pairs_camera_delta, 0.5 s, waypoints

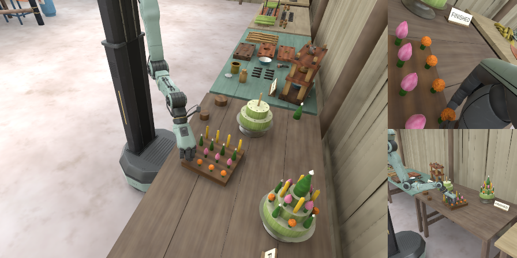R -25 124 1037, -3 75 66, 29 64 -72, 8, tips 19 36 149, 21 75 151, 8 52 90, -14 49 80. Base. Camera 847, 2 -75 -66

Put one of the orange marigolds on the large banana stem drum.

position x=+1 y=-26 z=-23 rotation rx=+0.0 ry=-0.2 rz=-0.6 grip=-8 thumb thumb_x=+1 thumb_y=+9 thumb_z=-2 index index_x=+1 index_y=-7 index_z=-2 middle middle_x=+0 middle_y=+0 middle_z=-8 ring ring_x=+0 ring_y=+0 ring_z=-7 | base forward=+0 left=+0 turn_left=+0.0
